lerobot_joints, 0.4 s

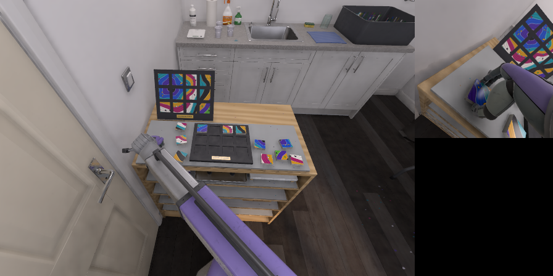R joints -68 86 169 -26 -58 46, 376 675 32, 0 0 -100, 86 51 0, 51, tips 15 13 122, 24 79 123, 6 79 123, -8 31 76, -17 31 67. Torso joints 625. Base. Camera 24 208 751, 58 29 -76, 45 -90 0
{"j1.pos": -68.4, "j2.pos": 86.3, "j3.pos": 169.3, "j4.pos": -25.7, "j5.pos": -58.1, "j6.pos": 46.1, "grip.pos": 54, "thumb_x.pos": 15.0, "thumb_y.pos": 13.5, "thumb_z.pos": 122.0, "index_x.pos": 23.6, "index_y.pos": 78.9, "index_z.pos": 123.0, "middle_x.pos": 6.3, "middle_y.pos": 79.4, "middle_z.pos": 122.9, "ring_x.pos": -8.4, "ring_y.pos": 30.8, "ring_z.pos": 75.9, "little_x.pos": -17.3, "little_y.pos": 31.5, "little_z.pos": 67.4, "t1.pos": 624.9, "forward.pos": 0.0, "left.pos": 0.0, "turn_left.pos": 0.0}

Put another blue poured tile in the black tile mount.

{"j1.pos": -68.5, "j2.pos": 88.2, "j3.pos": 168.2, "j4.pos": -25.2, "j5.pos": -59.8, "j6.pos": 45.2, "grip.pos": 38, "thumb_x.pos": 16.1, "thumb_y.pos": 29.2, "thumb_z.pos": 119.0, "index_x.pos": 22.7, "index_y.pos": 69.5, "index_z.pos": 122.4, "middle_x.pos": 6.3, "middle_y.pos": 70.9, "middle_z.pos": 121.3, "ring_x.pos": -8.3, "ring_y.pos": 29.3, "ring_z.pos": 70.1, "little_x.pos": -15.7, "little_y.pos": 29.8, "little_z.pos": 61.1, "t1.pos": 624.9, "forward.pos": 0.1, "left.pos": 0.0, "turn_left.pos": 0.0}
